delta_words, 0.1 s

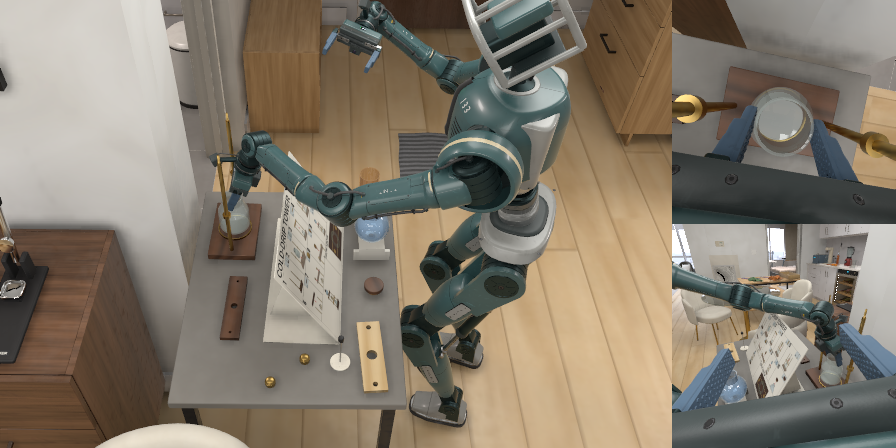R 47 1026 1526, -37 7 -93, -91 -22 35, 110. L -257 1304 1278, -38 92 0, 3 1 100, 56. Base. Camera 1450, 1 74 67, 100 -2 0

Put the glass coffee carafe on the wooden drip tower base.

R right 0 L left 1 down 3 away 1 close 10 B500500500
